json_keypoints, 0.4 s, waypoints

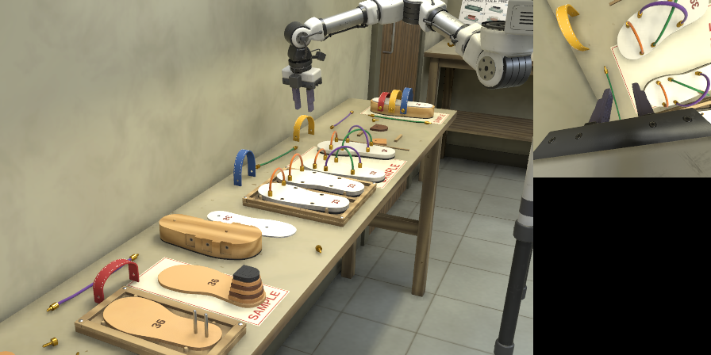R 793 -16 161, -3 -19 -98, -99 16 0, 36. Base. Camera 74 1677 659, 42 -83 -37, -89 -45 0
{"arm": {"points": [796.8, 7.7, 278.3, 820.5, -19.9, 160.7, 765.6, -11.2, 160.7]}, "base": [0.0, 0.0, 0.000]}

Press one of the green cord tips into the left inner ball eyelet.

{"arm": {"points": [806.9, 57.4, 225.3, 826.7, -19.8, 131.4, 771.5, -13.6, 131.1]}, "base": [-0.1, 0.1, 0.000]}
